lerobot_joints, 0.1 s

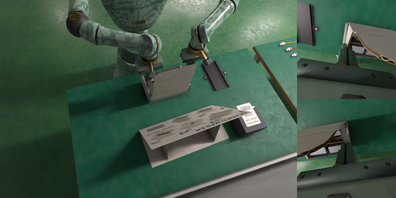R joints 89 17 -86 78 -134 107 22, 543 -63 984, 6 1 -100, 8 -100 0, 2. L joints 91 30 -90 87 -129 104 23, 536 146 980, 5 0 -100, -3 -100 0, 2. Torso joints 349. Base. Camera 989 -214 1737, -40 14 -90, 28 96 3
{"right_j1.pos": 89.5, "right_j2.pos": 16.6, "right_j3.pos": -86.3, "right_j4.pos": 78.1, "right_j5.pos": -133.9, "right_j6.pos": 107.2, "right_j7.pos": 22.4, "right_grip.pos": 2, "left_j1.pos": 91.1, "left_j2.pos": 29.8, "left_j3.pos": -89.6, "left_j4.pos": 86.7, "left_j5.pos": -129.3, "left_j6.pos": 103.8, "left_j7.pos": 23.1, "left_grip.pos": 2, "t1.pos": 349.1, "forward.pos": 0.0, "left.pos": 0.0, "turn_left.pos": 0.0}

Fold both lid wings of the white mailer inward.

{"right_j1.pos": 87.6, "right_j2.pos": 17.6, "right_j3.pos": -85.2, "right_j4.pos": 83.7, "right_j5.pos": -138.6, "right_j6.pos": 106.2, "right_j7.pos": 35.3, "right_grip.pos": 3, "left_j1.pos": 89.5, "left_j2.pos": 30.6, "left_j3.pos": -88.4, "left_j4.pos": 91.5, "left_j5.pos": -133.5, "left_j6.pos": 103.0, "left_j7.pos": 35.6, "left_grip.pos": 3, "t1.pos": 349.0, "forward.pos": 0.1, "left.pos": 0.0, "turn_left.pos": 0.0}
